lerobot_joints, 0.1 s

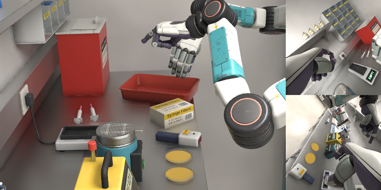R joints 26 68 -19 121 89 -65 -40, 440 -245 1161, 27 0 -96, 31 95 8, 63, tips 15 9 122, 21 86 123, 4 86 123, -12 87 120, -28 88 105. L joints 60 15 -54 119 18 -86 46, 519 -88 1269, 43 -19 -89, -80 38 -46, 0, tips 33 -78 94, 29 -110 116, 5 -29 74, -8 -26 68, -19 -28 64. Torso joints 573. Camera 497 1218 1655, 5 -93 -36, -100 -4 -4
{"right_j1.pos": 25.6, "right_j2.pos": 67.6, "right_j3.pos": -18.7, "right_j4.pos": 120.9, "right_j5.pos": 89.5, "right_j6.pos": -64.8, "right_j7.pos": -40.2, "right_grip.pos": 67, "right_thumb_x.pos": 15.2, "right_thumb_y.pos": 8.7, "right_thumb_z.pos": 122.1, "right_index_x.pos": 21.2, "right_index_y.pos": 86.3, "right_index_z.pos": 123.2, "right_middle_x.pos": 4.0, "right_middle_y.pos": 86.5, "right_middle_z.pos": 123.3, "right_ring_x.pos": -12.4, "right_ring_y.pos": 86.9, "right_ring_z.pos": 119.5, "right_little_x.pos": -27.8, "right_little_y.pos": 88.2, "right_little_z.pos": 104.6, "left_j1.pos": 59.5, "left_j2.pos": 15.3, "left_j3.pos": -53.9, "left_j4.pos": 118.8, "left_j5.pos": 18.2, "left_j6.pos": -85.5, "left_j7.pos": 46.1, "left_grip.pos": 0, "left_thumb_x.pos": 32.8, "left_thumb_y.pos": -78.3, "left_thumb_z.pos": 94.1, "left_index_x.pos": 29.3, "left_index_y.pos": -110.0, "left_index_z.pos": 115.8, "left_middle_x.pos": 5.4, "left_middle_y.pos": -29.3, "left_middle_z.pos": 74.1, "left_ring_x.pos": -8.1, "left_ring_y.pos": -25.9, "left_ring_z.pos": 68.4, "left_little_x.pos": -19.1, "left_little_y.pos": -28.2, "left_little_z.pos": 64.3, "t1.pos": 573.2}

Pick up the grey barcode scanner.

{"right_j1.pos": 26.0, "right_j2.pos": 67.8, "right_j3.pos": -18.5, "right_j4.pos": 121.0, "right_j5.pos": 89.8, "right_j6.pos": -65.1, "right_j7.pos": -40.0, "right_grip.pos": 67, "right_thumb_x.pos": 15.2, "right_thumb_y.pos": 8.5, "right_thumb_z.pos": 122.1, "right_index_x.pos": 21.2, "right_index_y.pos": 86.3, "right_index_z.pos": 123.6, "right_middle_x.pos": 4.1, "right_middle_y.pos": 86.6, "right_middle_z.pos": 123.3, "right_ring_x.pos": -12.4, "right_ring_y.pos": 86.6, "right_ring_z.pos": 119.5, "right_little_x.pos": -27.7, "right_little_y.pos": 88.4, "right_little_z.pos": 104.8, "left_j1.pos": 59.2, "left_j2.pos": 14.6, "left_j3.pos": -52.8, "left_j4.pos": 119.0, "left_j5.pos": 18.0, "left_j6.pos": -86.5, "left_j7.pos": 45.0, "left_grip.pos": 0, "left_thumb_x.pos": 32.8, "left_thumb_y.pos": -78.3, "left_thumb_z.pos": 94.1, "left_index_x.pos": 29.3, "left_index_y.pos": -109.8, "left_index_z.pos": 115.9, "left_middle_x.pos": 5.4, "left_middle_y.pos": -29.3, "left_middle_z.pos": 74.0, "left_ring_x.pos": -8.3, "left_ring_y.pos": -25.6, "left_ring_z.pos": 68.0, "left_little_x.pos": -18.3, "left_little_y.pos": -28.5, "left_little_z.pos": 65.0, "t1.pos": 549.5}
